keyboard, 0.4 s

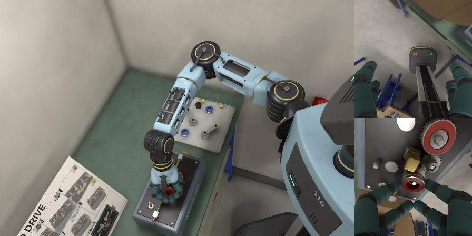R -125 975 372, 2 93 -37, 100 0 5, 31, tips 18 -23 131, 19 24 130, -19 8 126, -19 -7 126. L 28 761 54, 0 100 0, -26 0 97, 112, tips 19 66 131, 19 -66 131, -19 -66 131, -19 66 131. Base. Camera 1978, -8 82 57, 100 10 0

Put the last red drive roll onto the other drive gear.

R> f2 x15
